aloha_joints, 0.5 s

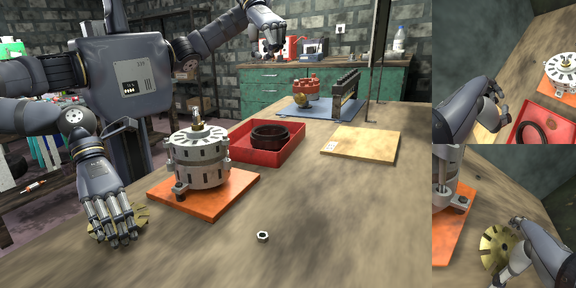R joints 92 62 -110 124 40 -64 83, 512 -243 15, 5 0 -100, 100 -8 5, 96, tips 15 -30 112, 21 124 112, 4 124 114, -13 125 110, -29 119 90. L joints 134 52 -110 113 94 -67 47, 513 184 273, 1 0 -100, -97 25 -1, 7, tips 18 -32 107, 18 -63 108, 6 -43 74, -10 -40 66, -21 -39 60. Torso joints 608. Camera 1002 -344 345, -75 55 -37, 62 78 -9
[2.337, 0.910, -1.927, 1.965, 1.632, -1.175, 0.813, 0.07, 0.018, -0.032, 0.107, 0.018, -0.063, 0.108, 0.006, -0.043, 0.074, -0.010, -0.040, 0.066, -0.021, -0.039, 0.060, 1.614, 1.078, -1.914, 2.161, 0.692, -1.117, 1.446, 1.00, 0.015, -0.030, 0.112, 0.021, 0.124, 0.112, 0.004, 0.124, 0.114, -0.013, 0.125, 0.110, -0.029, 0.119, 0.090, 0.608]

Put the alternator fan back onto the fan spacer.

[2.337, 0.910, -1.927, 1.965, 1.632, -1.175, 0.813, 0.06, 0.017, -0.032, 0.107, 0.018, -0.062, 0.108, 0.006, -0.043, 0.075, -0.010, -0.040, 0.066, -0.021, -0.039, 0.059, 1.607, 1.069, -1.911, 2.172, 0.677, -1.132, 1.465, 1.00, 0.015, -0.031, 0.112, 0.021, 0.124, 0.112, 0.004, 0.125, 0.114, -0.013, 0.125, 0.110, -0.029, 0.121, 0.089, 0.608]
